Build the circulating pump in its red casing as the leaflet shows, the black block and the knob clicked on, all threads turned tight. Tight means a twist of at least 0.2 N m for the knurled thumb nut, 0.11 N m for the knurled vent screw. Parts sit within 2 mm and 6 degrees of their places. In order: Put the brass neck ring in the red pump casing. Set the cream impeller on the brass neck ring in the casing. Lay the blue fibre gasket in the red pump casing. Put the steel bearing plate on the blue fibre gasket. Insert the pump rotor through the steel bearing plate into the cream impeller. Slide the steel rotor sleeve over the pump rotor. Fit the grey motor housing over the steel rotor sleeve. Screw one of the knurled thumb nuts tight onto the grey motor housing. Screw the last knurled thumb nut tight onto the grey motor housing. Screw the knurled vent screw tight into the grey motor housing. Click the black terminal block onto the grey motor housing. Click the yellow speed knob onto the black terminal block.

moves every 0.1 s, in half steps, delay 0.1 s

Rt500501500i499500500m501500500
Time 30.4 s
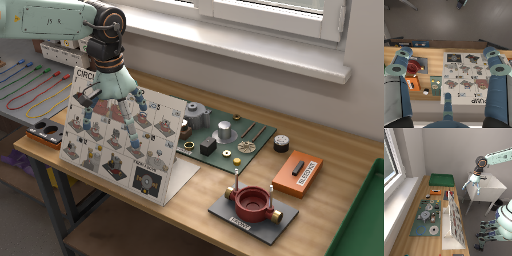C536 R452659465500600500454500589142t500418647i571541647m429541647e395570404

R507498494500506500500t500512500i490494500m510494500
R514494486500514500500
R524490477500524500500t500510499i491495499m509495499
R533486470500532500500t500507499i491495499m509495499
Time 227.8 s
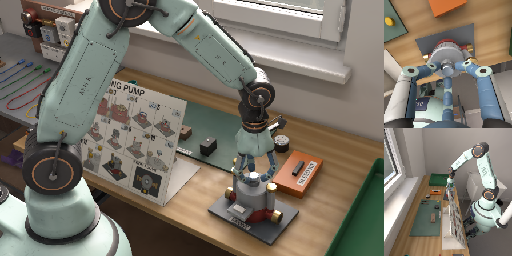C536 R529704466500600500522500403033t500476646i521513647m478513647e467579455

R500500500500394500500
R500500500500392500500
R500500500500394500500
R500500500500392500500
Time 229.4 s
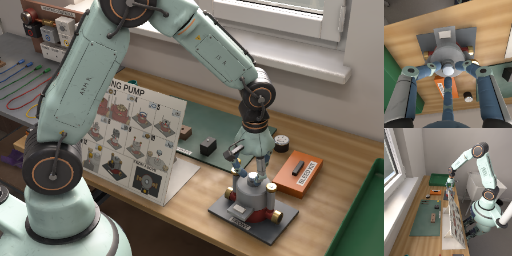C536 R529704466500600500467500595033t500476646i521513647m478513647e467579455

R500500500500392500500
R500500500498394499500
R500500500500394500500
R500500500500402500500
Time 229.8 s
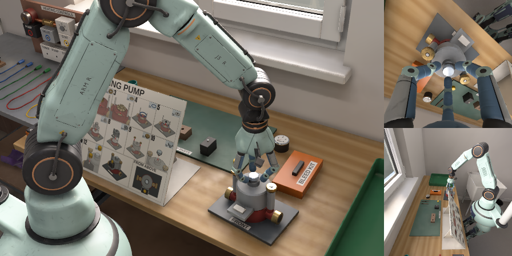C536 R529704466500600500413500550033t500476646i521513647m478513647e467579455

R501500498500440500500
R500500500500478500500
hold
hold
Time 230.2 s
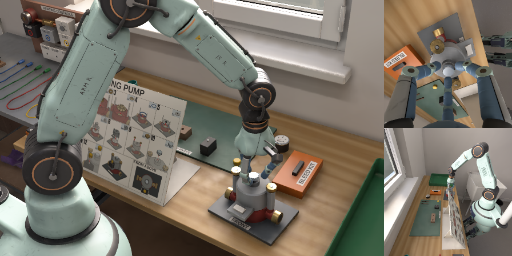C536 R529704466500600500400500504033t500476646i521513647m478513647e468579455

R498500499500502500500t500505500i496497500m505497500
R498500499500504500500
R500500500500506500500t500505500i496497500m505497500
R499500502500508500500t500505500i496497500m505497500
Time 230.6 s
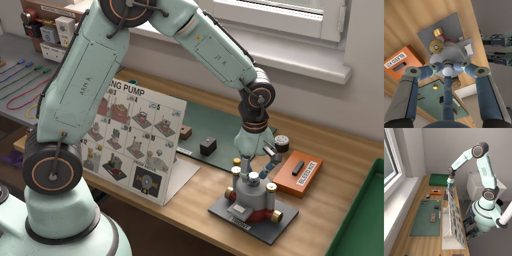C536 R529704466500600500400500506025t500480646i518510647m482511647e467579455

R499500502500512500500t500505500i496498500m505497500
R500500500500520500500t500501499i498499499m502499499
R500500500500554500500t500506497i492496496m507495496
R500502500500590500500t500510494i486493492m513491492
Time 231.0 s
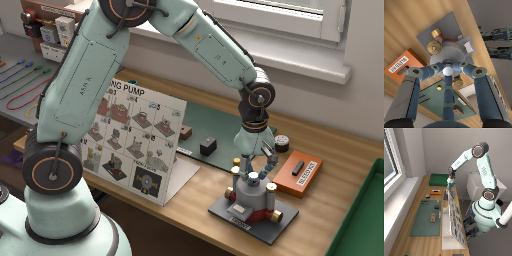C536 R529704466500600500402500521022t500481647i517509647m484510647e467579455

R500500500500606500500t500513493i483492490m516489490
R500500500500608500500t500513494i483492491
R500500500500610500500
R500498500500610500500
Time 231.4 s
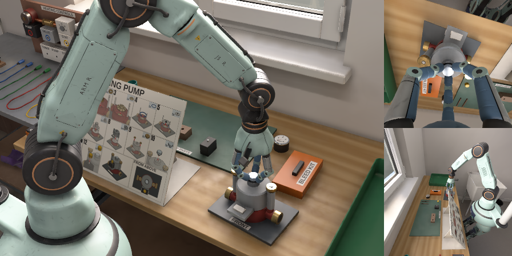C536 R529704466500600500437500578019t500482646i516508646m485509646e467579455

R500498500500610500500
R500500500500610500500
R500500500500610500500
R500498500500610500500
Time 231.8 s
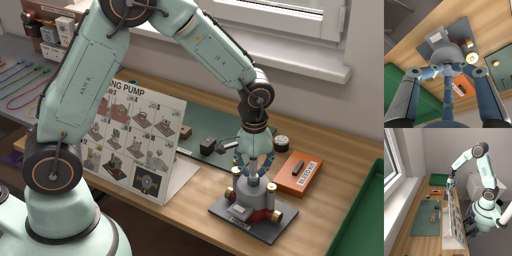C536 R529704466500600500525500597019t500482646i516508646m485509646e467579455

R500498500500610500500
R500500500502608501500
R500500500502608501500m514489491
R500498500500610500500
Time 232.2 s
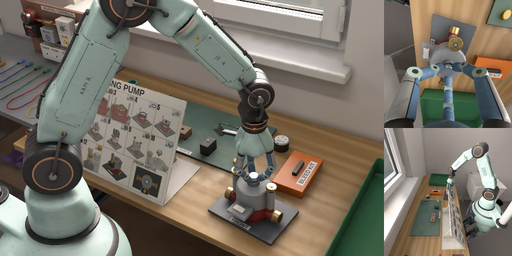C536 R529704466500600500588500547019t500482646i516508646m485509646e467579455

R500498500500608500500
R500500500500608500500
R500500500500608500500
R500498500500608500500
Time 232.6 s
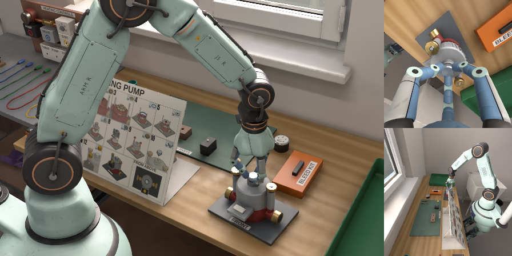C536 R529704466500600500595500468019t500482646i516508646m485509646e467579455

R500498500500610500500
R500500500500608500500
R500500500500608500500
R500498500500608500500
